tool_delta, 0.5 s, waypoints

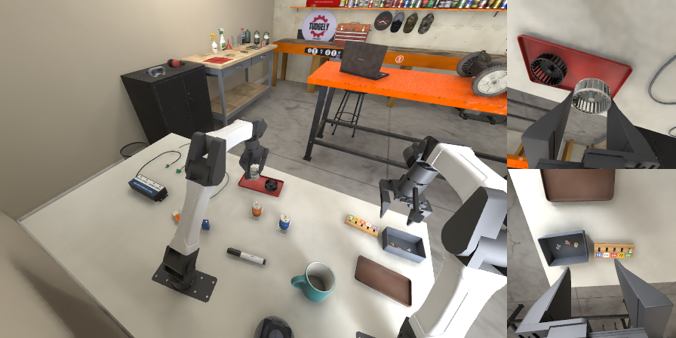R 457 526 354, -2 100 -1, -93 -1 36, 75. L -2 584 636, 11 96 26, -95 3 30, 59. Camera 653, 0 66 75, 100 0 0

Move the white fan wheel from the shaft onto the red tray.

L498502514500500500490
